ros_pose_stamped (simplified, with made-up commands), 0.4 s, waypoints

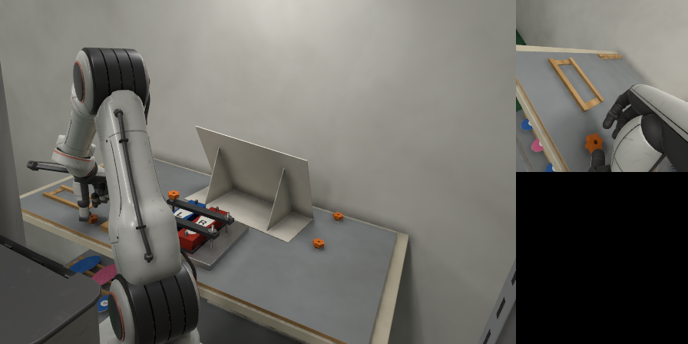R 422 541 45, 3 1 -100, 89 46 3, 25, tips 23 34 154, 24 99 156, 9 61 105, -14 57 94, -30 55 85. Base. Camera -322 -315 683, 84 37 -39, 45 -89 11
pose: {position: {x: 0.4218, y: 0.5407, z: 0.0450}, orientation: {x: 0.519, y: 0.855, z: 0.014, w: 0.011}}
gripper: {position: 0.0248}
thumb: {thumb_x: 0.0235, thumb_y: 0.0340, thumb_z: 0.1544}
index: {index_x: 0.0238, index_y: 0.0988, index_z: 0.1563}
middle: {middle_x: 0.0092, middle_y: 0.0614, middle_z: 0.1053}
ring: {ring_x: -0.0138, ring_y: 0.0572, ring_z: 0.0935}
little: {little_x: -0.0301, little_y: 0.0550, little_z: 0.0848}
base: {forward: 0.0000, left: 0.0000, turn_left: 0.000}

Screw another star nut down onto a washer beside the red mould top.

pose: {position: {x: 0.4226, y: 0.5410, z: 0.0146}, orientation: {x: 0.514, y: 0.858, z: 0.015, w: 0.010}}
gripper: {position: 0.0245}
thumb: {thumb_x: 0.0235, thumb_y: 0.0341, thumb_z: 0.1544}
index: {index_x: 0.0238, index_y: 0.0985, index_z: 0.1562}
middle: {middle_x: 0.0092, middle_y: 0.0614, middle_z: 0.1045}
ring: {ring_x: -0.0139, ring_y: 0.0573, ring_z: 0.0928}
little: {little_x: -0.0298, little_y: 0.0550, little_z: 0.0849}
base: {forward: 0.0000, left: 0.0001, turn_left: 0.000}
